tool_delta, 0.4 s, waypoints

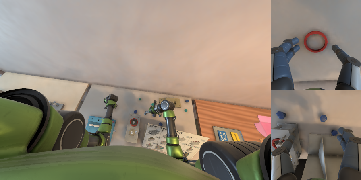R 156 824 228, 1 100 0, 100 -1 -3, 119, tips 0 -69 146, 12 68 147, -12 67 147. L -266 944 360, 0 100 0, -94 0 34, 90, tips 0 54 145, 12 -53 147, -12 -53 147. Base. Camera 972, 0 86 51, 100 0 0

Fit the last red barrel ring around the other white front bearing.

R500500500500500500499t500501500i500500500m500500500 L500500519500500500501t500500500i500501500m500500500 B500500500
